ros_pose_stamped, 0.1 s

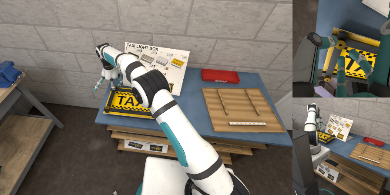R 599 493 108, 0 0 -100, -58 -81 0, 34, tips 0 -25 147, 112 -36 130, 15 20 146, -14 20 146, -112 -37 129. Base. Head 8 53. Camera 16 200 796, 59 8 -80, 14 -99 0
pose: {position: {x: 0.5995, y: 0.4930, z: 0.1084}, orientation: {x: -0.953, y: 0.304, z: 0.000, w: 0.001}}
gripper: {position: 0.0341}
thumb: {thumb_x: 0.0000, thumb_y: -0.0251, thumb_z: 0.1466}
index: {index_x: 0.1115, index_y: -0.0363, index_z: 0.1304}
middle: {middle_x: 0.0145, middle_y: 0.0204, middle_z: 0.1463}
ring: {ring_x: -0.0145, ring_y: 0.0204, ring_z: 0.1463}
little: {little_x: -0.1125, little_y: -0.0366, little_z: 0.1291}
base: {forward: 0.0000, left: 0.0000, turn_left: 0.000}
head: {pan: 0.140, tilt: 0.926}

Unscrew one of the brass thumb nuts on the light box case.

pose: {position: {x: 0.5998, y: 0.4942, z: 0.1030}, orientation: {x: -0.953, y: 0.304, z: -0.001, w: 0.002}}
gripper: {position: 0.0345}
thumb: {thumb_x: 0.0000, thumb_y: -0.0252, thumb_z: 0.1466}
index: {index_x: 0.1129, index_y: -0.0371, index_z: 0.1290}
middle: {middle_x: 0.0146, middle_y: 0.0206, middle_z: 0.1466}
ring: {ring_x: -0.0146, ring_y: 0.0207, ring_z: 0.1466}
little: {little_x: -0.1134, little_y: -0.0368, little_z: 0.1295}
base: {forward: -0.0001, left: 0.0001, turn_left: 0.000}
head: {pan: 0.138, tilt: 0.926}
